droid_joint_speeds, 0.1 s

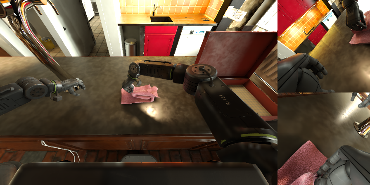R joints 84 7 -101 66 105 -57 -41, 530 64 50, 1 -23 -97, -7 97 -23, 1, tips 13 24 104, 18 38 104, 3 37 104, -11 38 103, -23 40 92. L joints 62 91 -75 120 77 -32 9, 468 343 133, 16 -7 -98, -90 41 -17, 32, tips 13 -17 105, 17 -62 105, 3 -62 105, -10 -62 102, -23 -64 92. Torso joints 853. Base. Head 0 52. Camera 129 3 556, 61 0 -79, 0 -100 0

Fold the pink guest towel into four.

[-0.08, -0.06, 0.01, -0.12, -0.03, 0.02, -0.06, 1.00, 0.000, 0.000, 0.000, 0.000, 0.000, 0.000, 0.000, 0.000, 0.000, 0.000, 0.000, 0.000, 0.000, 0.000, 0.000, 0.00, 0.00, 0.00, 0.00, 0.00, 0.00, 0.00, 0.60, 0.000, 0.000, 0.000, 0.000, 0.000, 0.000, 0.000, 0.000, 0.000, 0.000, 0.000, 0.000, 0.000, 0.000, 0.000, 0.000, 0.000, 0.000, 0.00, 0.00, 0.00]
